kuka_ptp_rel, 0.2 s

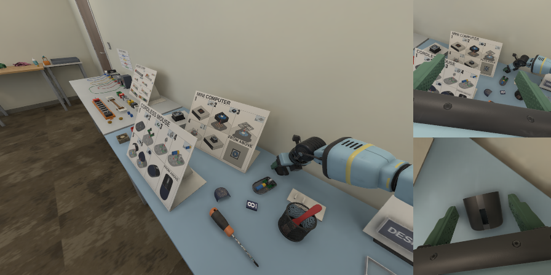R joints 108 32 -107 60 -95 45 24, 709 -281 24, 42 7 -90, 17 -99 0, 78. L joints 54 115 39 134 -65 55 41, 317 228 582, 87 -38 -32, -42 -90 -6, 110. Torso joints 427. Base. Camera 190 11 550, 79 10 -60, 13 -99 0

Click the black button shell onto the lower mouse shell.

R: PTP_REL {A1 -0.26, A2 -0.12, A3 -0.01, A4 -0.24, A5 -0.04, A6 -0.22, A7 -0.05}
